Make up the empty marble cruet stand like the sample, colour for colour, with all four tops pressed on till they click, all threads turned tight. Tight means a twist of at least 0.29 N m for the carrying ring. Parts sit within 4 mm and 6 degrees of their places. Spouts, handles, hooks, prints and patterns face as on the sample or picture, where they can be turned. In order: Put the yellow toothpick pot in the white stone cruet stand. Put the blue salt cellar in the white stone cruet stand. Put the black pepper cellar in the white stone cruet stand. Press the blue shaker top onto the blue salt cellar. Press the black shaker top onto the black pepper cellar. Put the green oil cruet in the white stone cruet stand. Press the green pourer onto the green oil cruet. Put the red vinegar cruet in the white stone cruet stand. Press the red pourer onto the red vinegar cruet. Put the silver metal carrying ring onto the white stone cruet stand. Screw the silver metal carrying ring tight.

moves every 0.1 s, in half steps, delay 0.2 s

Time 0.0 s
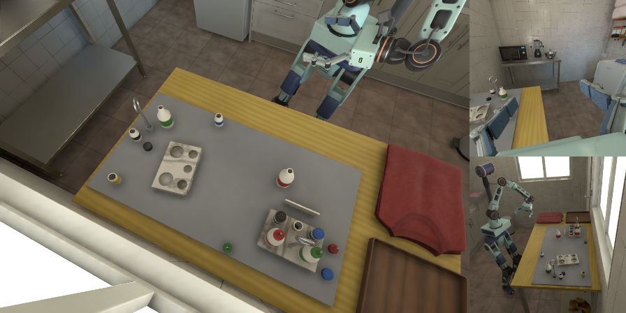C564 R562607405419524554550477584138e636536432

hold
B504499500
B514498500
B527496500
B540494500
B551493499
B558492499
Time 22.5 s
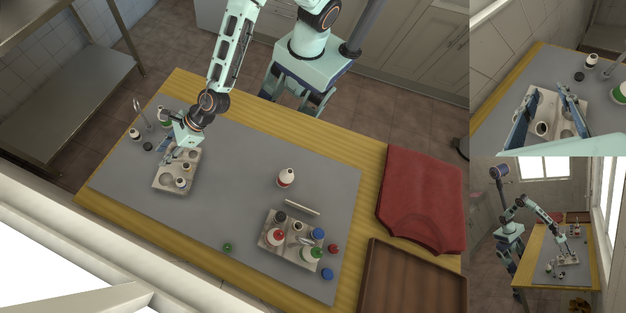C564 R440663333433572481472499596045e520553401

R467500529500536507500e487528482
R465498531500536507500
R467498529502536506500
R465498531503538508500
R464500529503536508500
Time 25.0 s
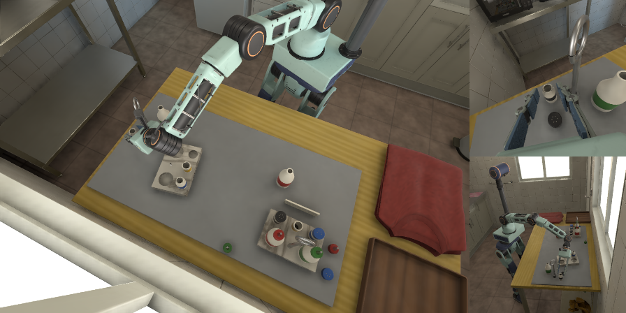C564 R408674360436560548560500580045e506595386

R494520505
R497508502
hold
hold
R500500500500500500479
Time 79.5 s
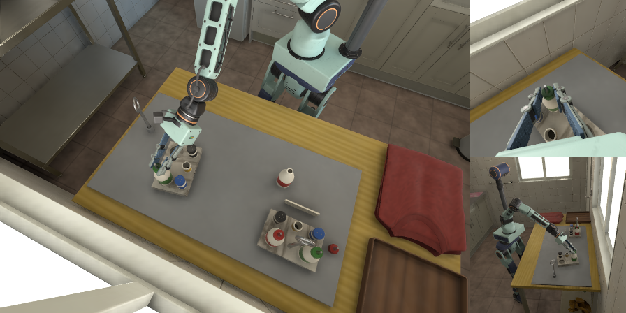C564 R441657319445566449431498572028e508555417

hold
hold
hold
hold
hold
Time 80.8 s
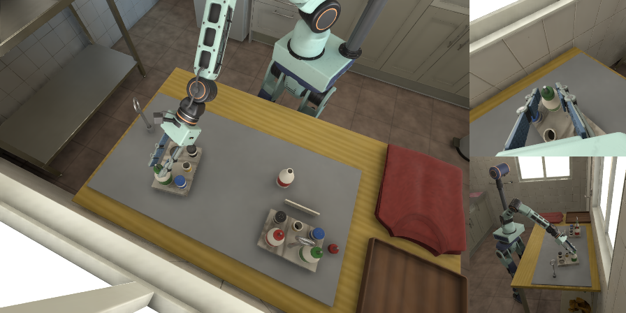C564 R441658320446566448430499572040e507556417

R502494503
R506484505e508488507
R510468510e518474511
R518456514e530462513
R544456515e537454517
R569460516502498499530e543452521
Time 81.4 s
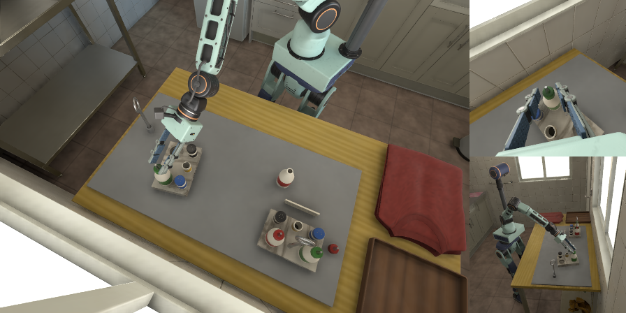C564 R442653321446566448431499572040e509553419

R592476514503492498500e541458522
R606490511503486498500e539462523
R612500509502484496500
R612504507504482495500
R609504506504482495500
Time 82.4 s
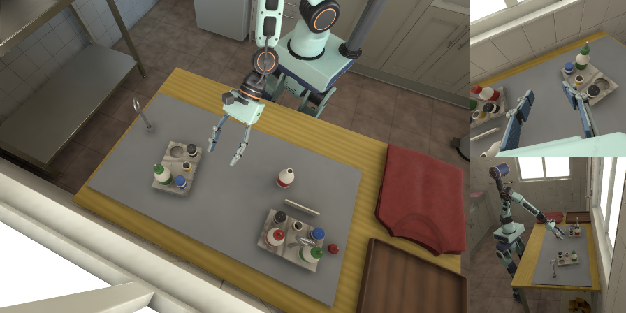C564 R495647326462571441416499554070e528535428

R609506506506474498500
R611506505506474498500
R611506505506474498500
R606508506504474499500
R597512503503478498500
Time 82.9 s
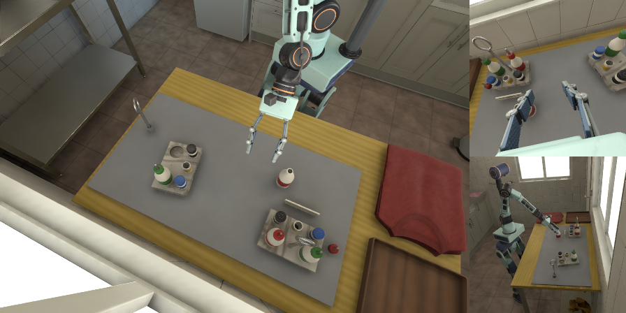C564 R525648328477574437406499533070e536530429

R584518500503484498500
R560524498
R541528495
R517522493
R504514495
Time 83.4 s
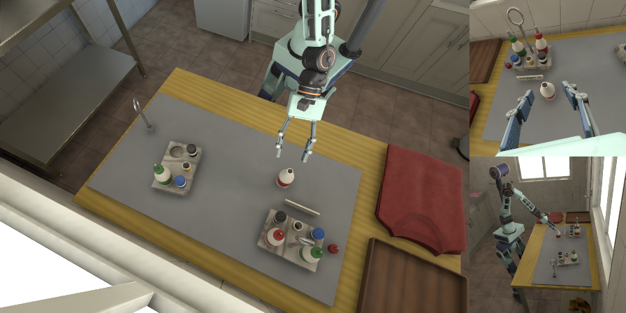C564 R548653328486576436402498519070e539530425

R500506497500498500500
hold
hold
hold
R499506498
R498516494
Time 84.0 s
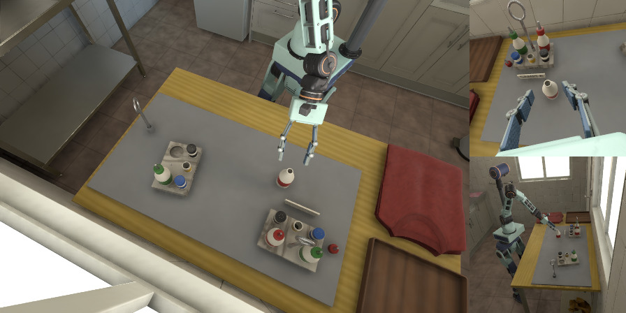C564 R549656327487576436402498518070e534533420

R496530488
R495542484
R496556481
R496564478
R496560478e450566453
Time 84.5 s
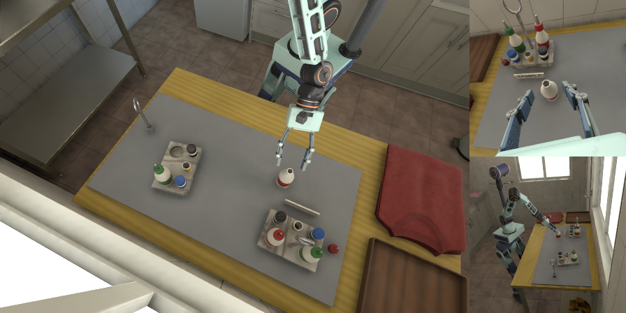C564 R548663324487576436402498519070e527539415

R497550482e461558461
R497532490
R498520494
hold
hold
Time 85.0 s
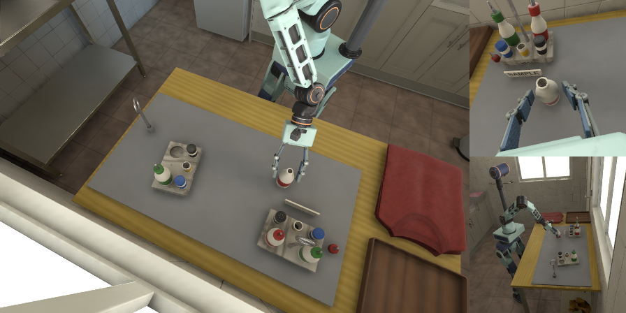C564 R547676320487576436402498519070e516555403

R500500500500500500470
hold
hold
hold
hold
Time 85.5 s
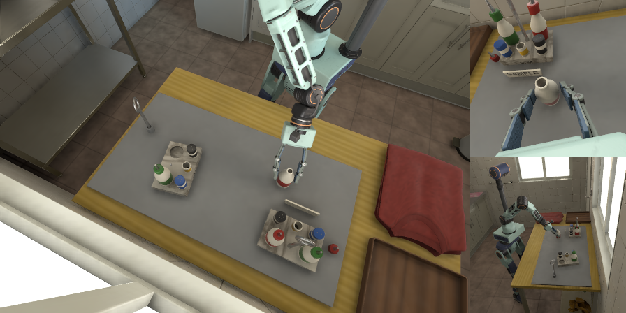C564 R547677319487576436402499519054e515556402

hold
hold
hold
R500492500
R498480501
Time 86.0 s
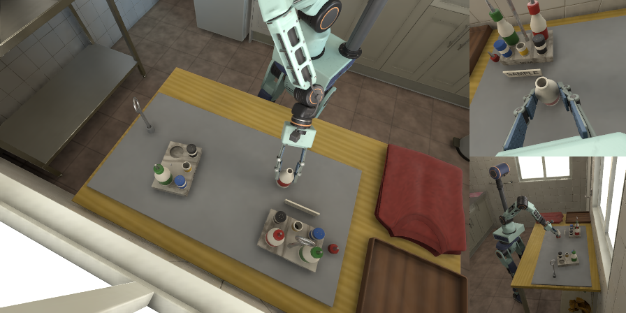C564 R547677319487576436402499519049e515556402

R492466503
R479458505500502500500
R454452512500508500500
R432450516500514500500
R415452520500524500500
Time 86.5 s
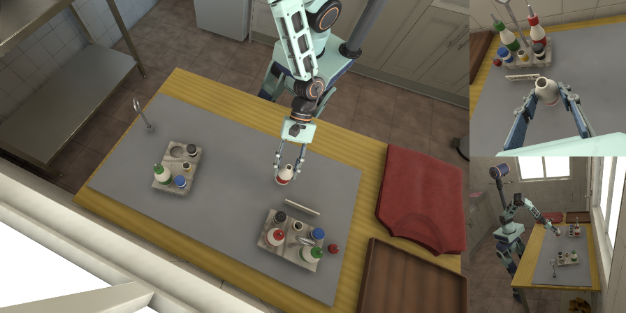C564 R544669320486576437402499520049e519549407

R407456522500534500500
R401458524500538500500
R399458525500538500500
R400462527500538500500
R402462525500538500500e530480517
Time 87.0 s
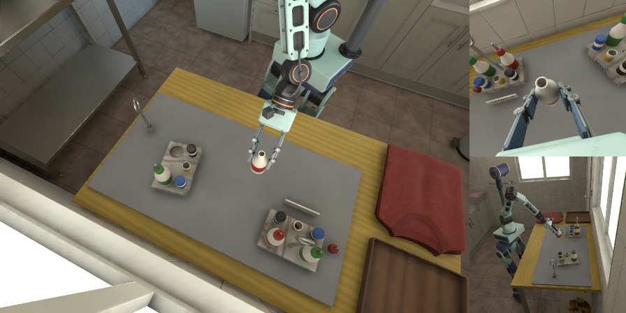C564 R519657327470576442411499545049e529536420

R402462525500536500500e524486515
R400460527501536502500e518488511
R399460525501536502500
R397460526501536502500
R400462527500534500500
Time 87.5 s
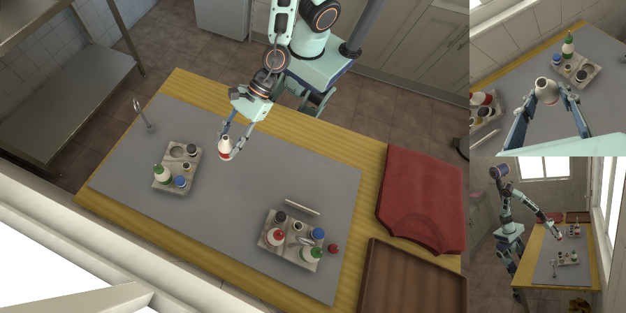C564 R492646334453576456431500573049e536531426

R400464527498532501500
R399474528500532503500
R399490528501532502500
R406524525501528502500
R418556521500522503500e439544475
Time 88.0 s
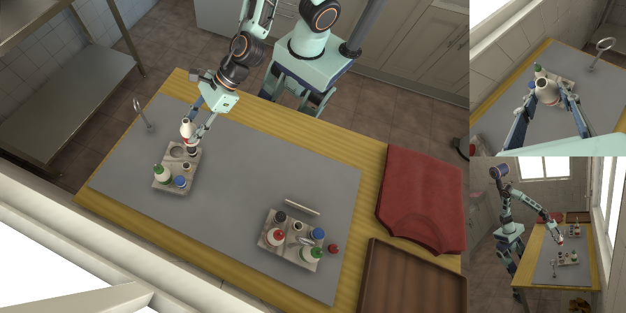C564 R465637341441576472457500590049e534532427

R444582514500512503500e440548472
R467592509e449548471
R485588504e457544472
R494580502
R500558500500500500500
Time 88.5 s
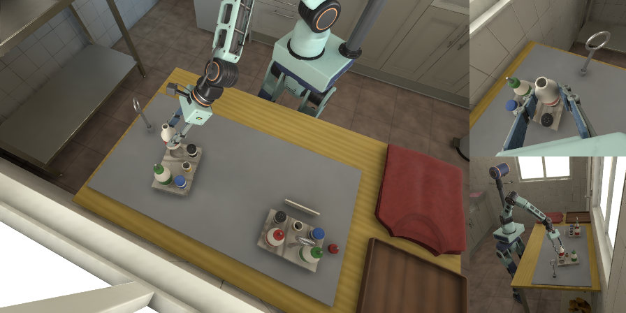C564 R448655346438576481470499595049e519543420

R503540500
R503524500
R501514502
R500506500
hold
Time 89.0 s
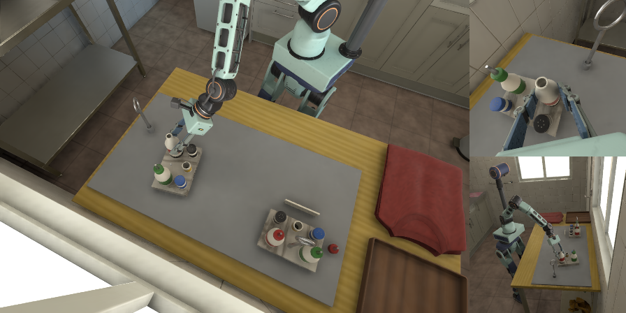C564 R448668346437576481470499595049e512551416

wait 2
R500500500
R500502500
R500506500
R500510500
R500510500
R501510502
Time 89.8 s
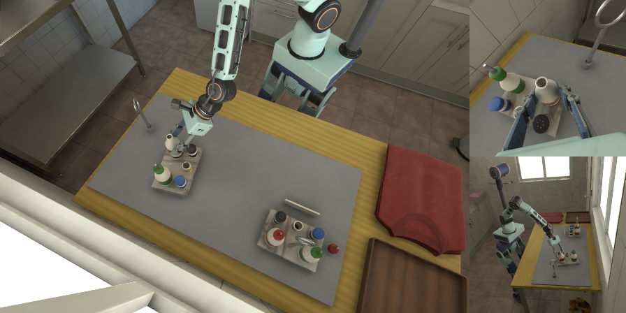C564 R447669346438576481470499595049e512552415

R501510502
R500510500
R500508500
R500508500
R500508500500500500512
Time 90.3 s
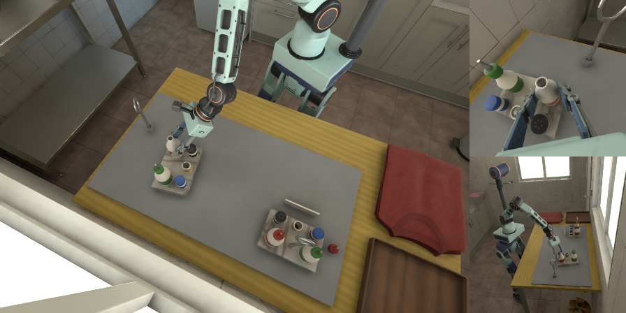C564 R448672346438576481470499595049e510553414

hold
hold
hold
hold
hold
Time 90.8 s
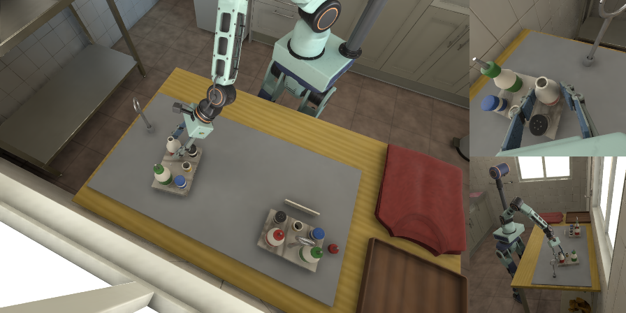C564 R447673346437576481470499595061e510554414

R503492500
R507482502
R514468505
R519452506
R526432505e539454526
R537426503500500500479
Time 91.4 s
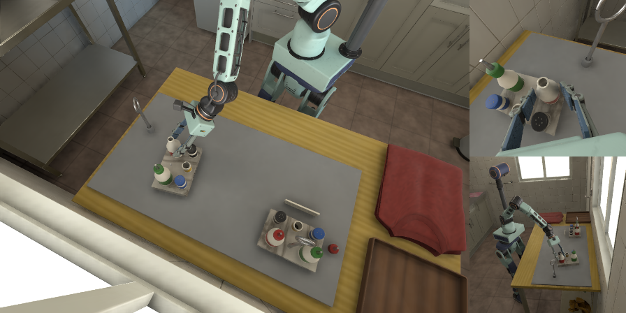C564 R449669346438576481470499595061e512551415

R560442483
R585466460500496500500
R597486446500490500500
R596494444498484501500
R594500445498482501500e519496481
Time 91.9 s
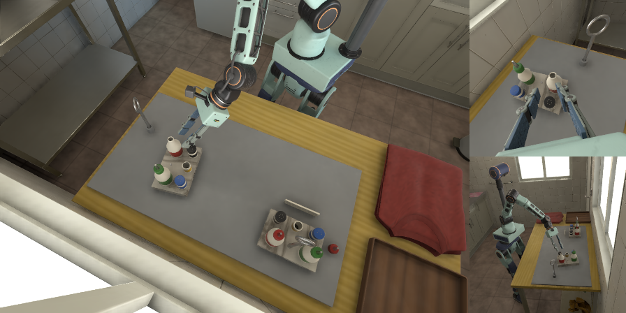C564 R463654343438575479468500595040e524540418

R596500444498480501500e515500479
R597504443500480500500e515502474
R594506443500480500500e515504469
R596506441498480501500e513508468
R594506443498480501500
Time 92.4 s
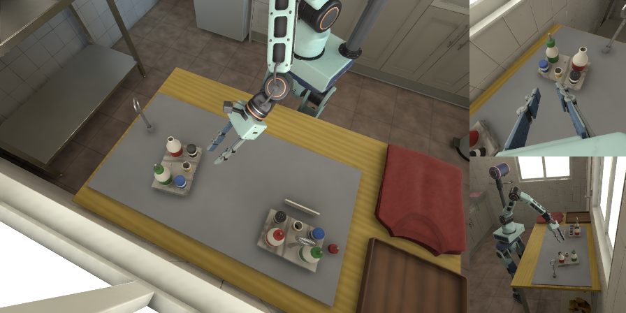C564 R489653328441574469453500588040e530539412

R596506441497480500500
R594504443498480501500
R593506444498482501500
R596506441498482501500e515522456
R596504441498484501500e515524454
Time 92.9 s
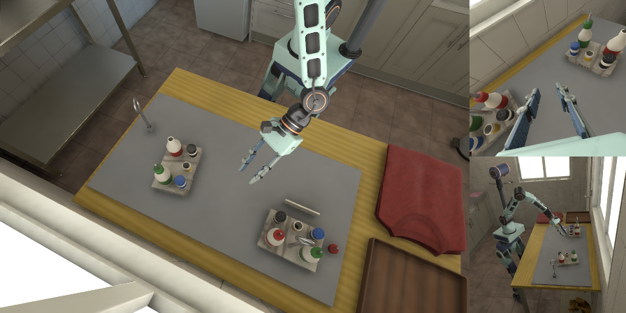C564 R515655312447573457438500578040e534542402

R594504443498486501500e521526452
R596504441498486501500e526526451
R597506443498484501500e530528453
R593506444498484501500e531530455
R593506444498486501500e533532453
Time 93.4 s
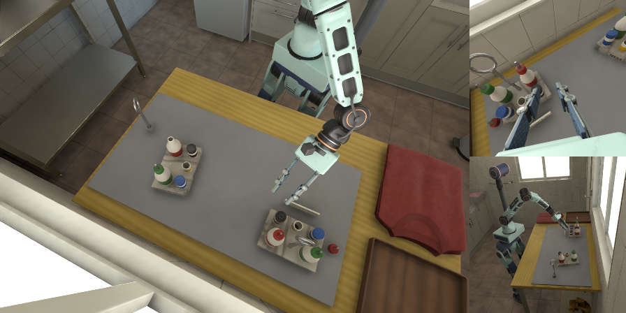C564 R541656296452572450427500569040e540549388

R593508444498486501500e535534454
R594512443497484502500e539538456
R593516441496484501500e541544455
R589522442497486500500e542548456
R576530448498492501500e543550458
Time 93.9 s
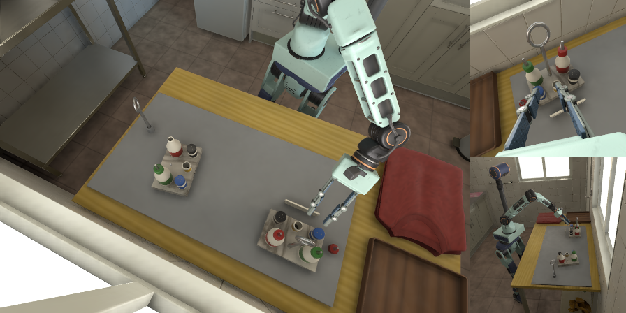C564 R567658280459571443419499558040e550558375

R562538456498496501500e541552462
R541540467
R517538480
R503528490
R499518496
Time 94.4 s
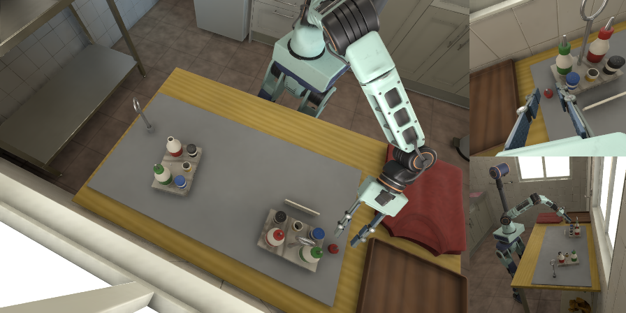C564 R586667267462570440415499553040e561572364

hold
hold
hold
R498506497
R496516495
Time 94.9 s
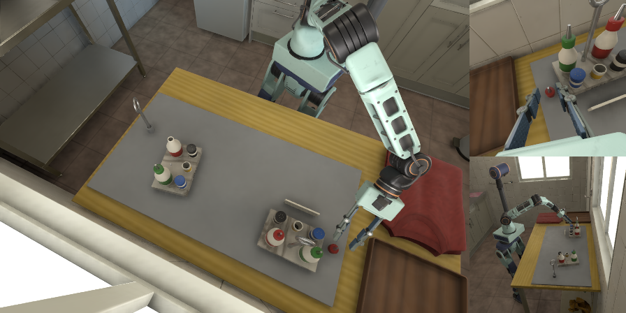C564 R586671266462570439415499552040e562575363

R494530492
R492538486
R490544483
R491542484e496536488
R493534490
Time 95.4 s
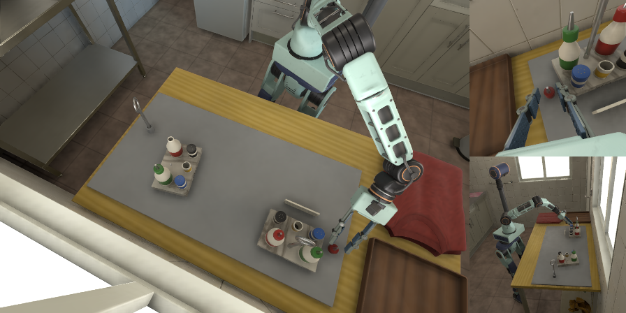C564 R585678263462570439415499552040e563579361

R495520494
R498508497
hold
hold
R500500500500500500476
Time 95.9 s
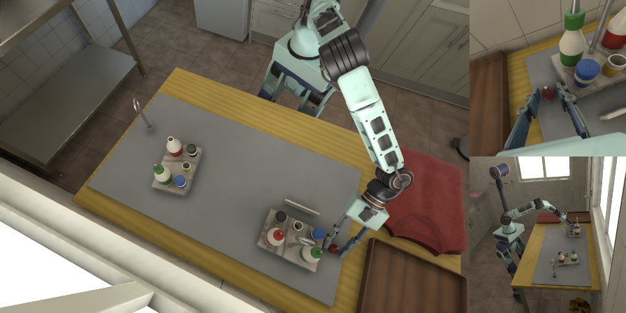C564 R583684261462570439415499552040e563586359

hold
hold
hold
hold
hold
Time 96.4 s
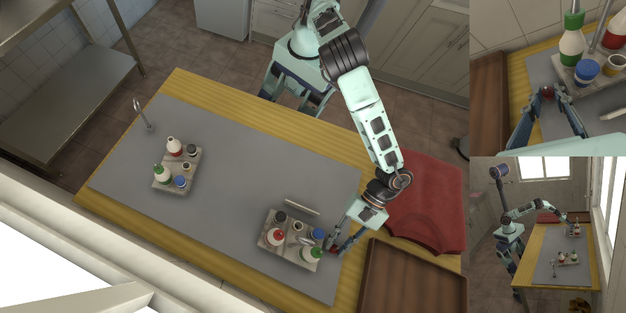C564 R583684261462570439415499552029e563586359

hold
hold
R500492500
R500482500
R498464501
R497450502
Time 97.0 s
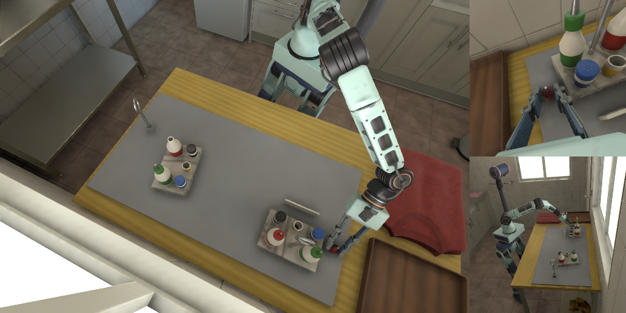C564 R583683261462570439415499552028e563585359

R492430503
R488416507e479446525
R478406514e471438534
R464408522e465434541
R448414531502502499500
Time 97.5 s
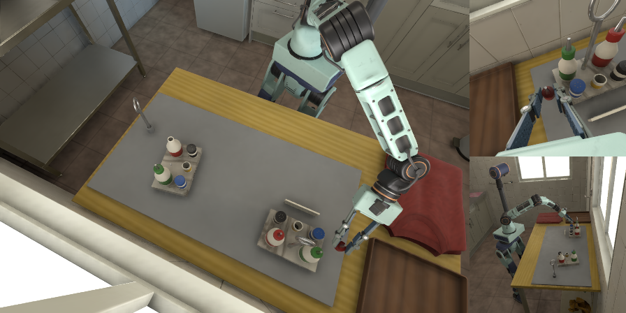C564 R581666263462570439415500552028e560574363

R434424539502504499500
R423442547500504500500
R416458552501506502500
R410476554501508502500e460456557
R409488555500508500500e459464555
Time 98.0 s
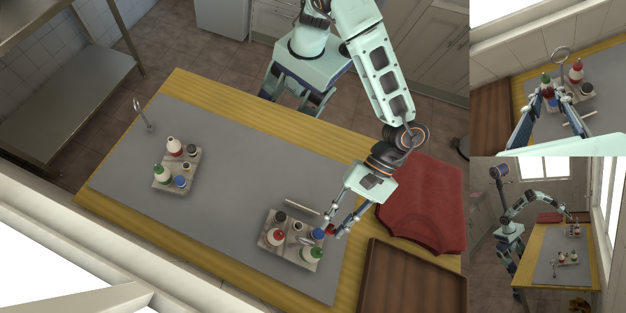C564 R564646273461570440416500554028e550556377

R407496556500506500500e463466557
R410498557502506499500e470468554
R408500558503506500500e473470555
R407500556501506502500e476474552
R407502556500508500500
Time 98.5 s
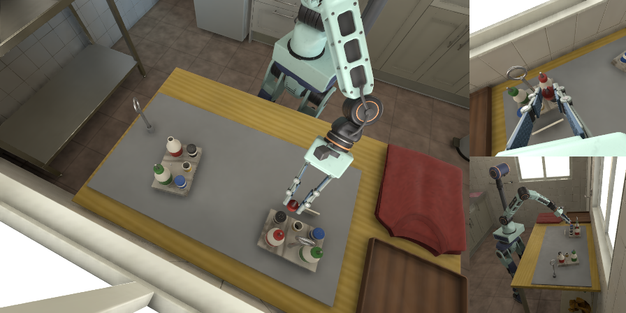C564 R540643289458570442419500559028e540545393

R408502558500508500500
R410502557501508502500
R407502559501508502500
R408502558500508500500e485486546
R408502558500510500500e482490543
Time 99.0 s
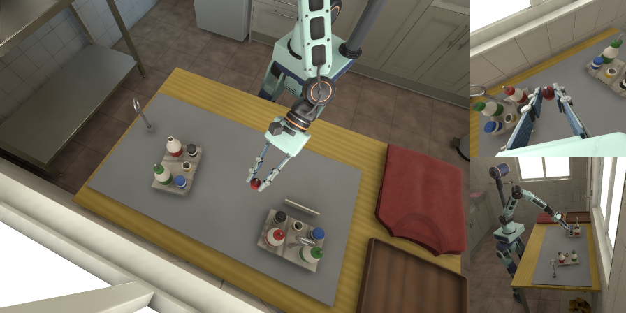C564 R515644304454570445423499564028e535538407

R407500556501510502500
R407500556501510502500
R410502557500510500500
R408502558500510500500
R408502558500510500500
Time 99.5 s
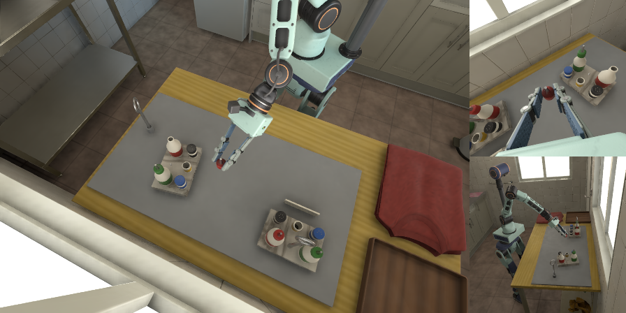C564 R489644320449570449429499570028e532535418

R408504558501510502500
R415504553501510502500e476508528
R423506547500508500500e475510526
R432506543498508501500
R440508537498506501500
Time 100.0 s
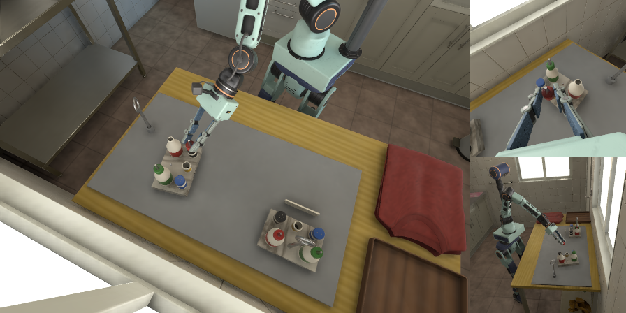C564 R465645336445570454435498576028e527536427

R449510532
R459510525
R467510519
R475512516
R483516510
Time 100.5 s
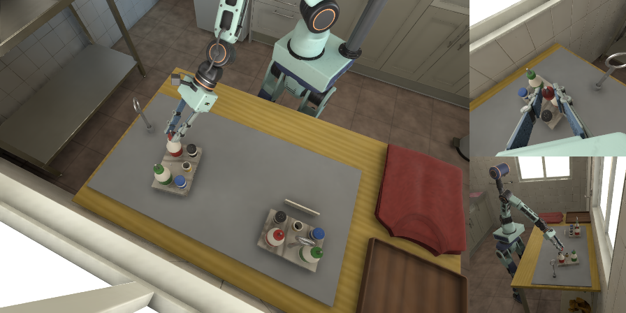C564 R451647345443569456437499578028e522538431

R489516506
R497514502
R500510500
R500508500
R500506500
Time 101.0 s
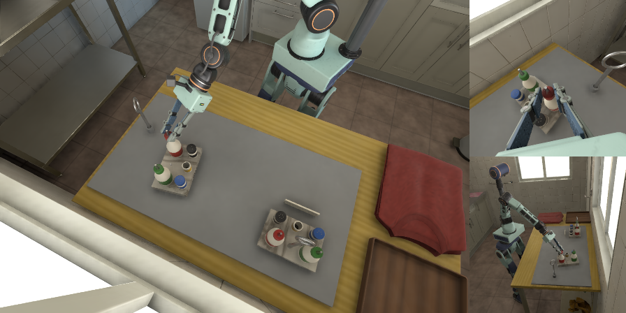C564 R448651347443569456438499578028e517541433

hold
hold
hold
R500502500
R500504500
R500506500
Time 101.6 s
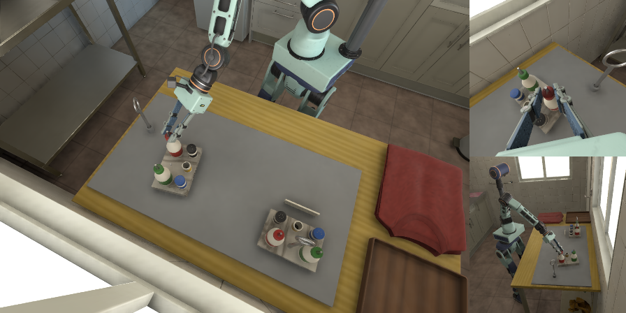C564 R448652347443569456438499578028e516542434

R500508500
R500510500
R500510500
R500510500
R500510500
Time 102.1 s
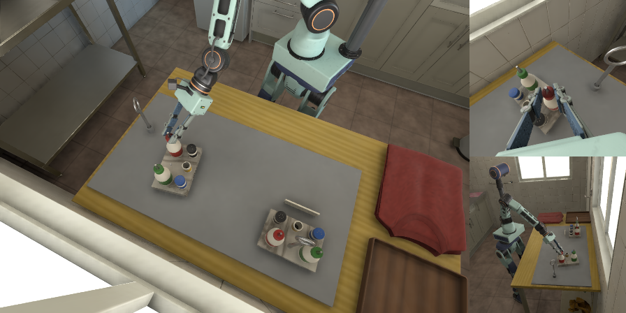C564 R448654347443569456438499578028e514544434

R500508500
hold
hold
hold
R500508500502500499500
R500514500
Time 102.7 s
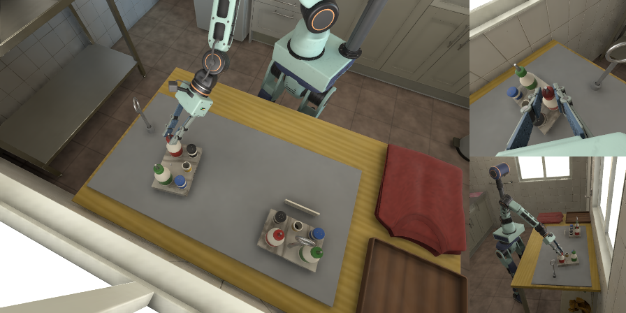C564 R448656347443569456438499578028e512545434

R501520502
R501528502502500496500
R501536502
R501542502504500495500
R504548502505500494500
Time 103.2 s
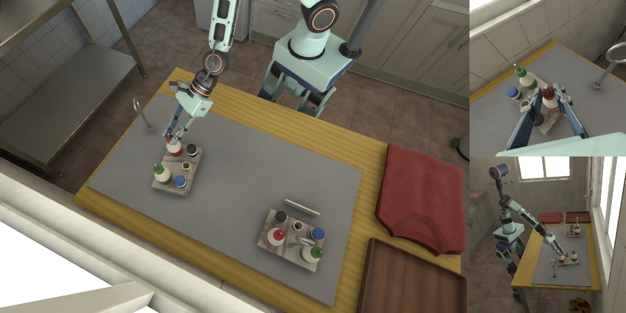C564 R448656347443569456437498578028e512546434

R504554502506500491500
hold
hold
R504548502
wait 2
R503536500504500492500
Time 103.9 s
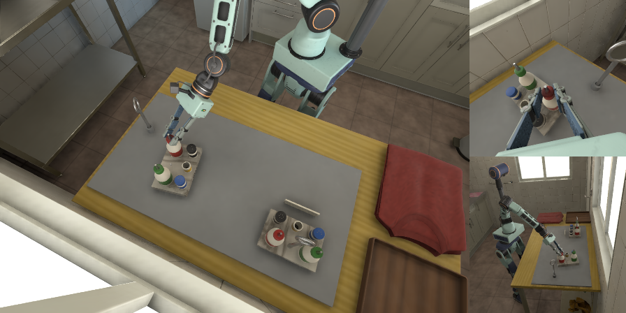C564 R448657347442568456438498578028e510547434

R501524502
R501512502504500495500
R500500500500500497500
R500494500
R500490500
R500490500
